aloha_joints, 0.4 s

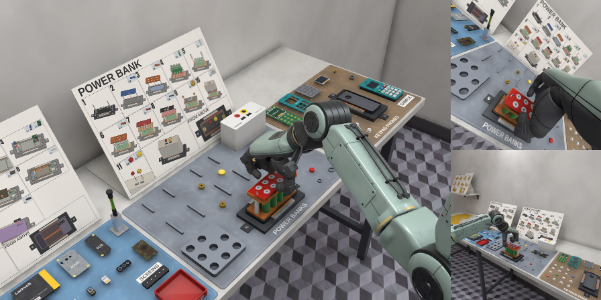R joints 15 -5 110 13 -71 -26, 527 -56 906, 0 -5 -100, 99 17 -1, 27, tips 22 24 129, 23 87 130, 8 53 84, -13 49 74. Torso joints 780. Base. Camera -53 497 1665, 62 -46 -64, -62 -79 -3
[0.253, -0.091, 1.924, 0.225, -1.231, -0.448, 0.23, 0.022, 0.024, 0.129, 0.023, 0.087, 0.130, 0.008, 0.053, 0.084, -0.013, 0.049, 0.074, 0.780, 0.000, 0.000, 0.000]

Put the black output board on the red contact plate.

[0.254, -0.086, 1.957, 0.222, -1.268, -0.439, 0.31, 0.019, 0.018, 0.136, 0.021, 0.093, 0.136, 0.008, 0.052, 0.088, -0.013, 0.048, 0.078, 0.780, 0.000, 0.000, 0.000]
